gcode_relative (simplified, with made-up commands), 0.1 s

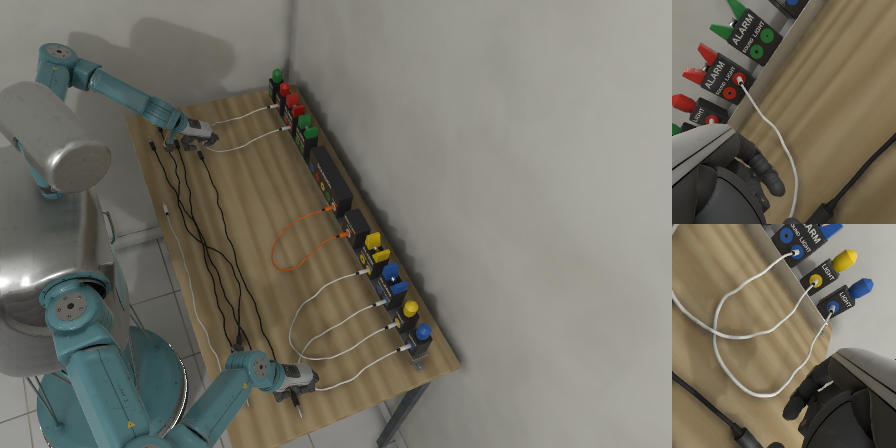R 448 -425 43, 0 -21 -98, 100 -1 0, 13, tips 17 27 107, 18 67 108, 7 44 75. L 459 397 43, -1 21 -98, -100 -2 1, 12, tips 17 -27 107, 17 -66 108, 7 -43 74. Base. Camera 223 -803 1295, 33 51 -80, 91 -41 11

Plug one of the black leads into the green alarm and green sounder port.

T1 G91 G1 X0.2 Y0.0 Z-10.4
T2 G91 G1 X-0.1 Y0.0 Z-9.9 A0.0 B0.0 C0.0 S12.2
